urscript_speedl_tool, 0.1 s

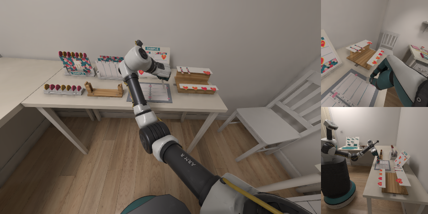R 43 325 556, 10 88 47, 96 -21 19, 0, tips 15 35 124, 17 47 124, 6 43 68, -10 41 61, -22 40 55. Base. Head -26 34. Camera 1262, 7 71 70, 100 -9 0

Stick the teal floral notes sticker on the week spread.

speedl(in_tool([-0.052, 0.061, 0.037, -0.44, 0.01, 0.57]), a=5)
rq_move(255)
set_thumb([0.000, 0.000, 0.000])
set_index([0.000, 0.000, 0.000])
set_middle([0.000, 0.000, 0.000])
set_ring([0.000, 0.000, 0.000])
set_little([0.000, 0.000, 0.000])
set_base([0.000, 0.000, 0.00])
set_head([0.00, 0.00])
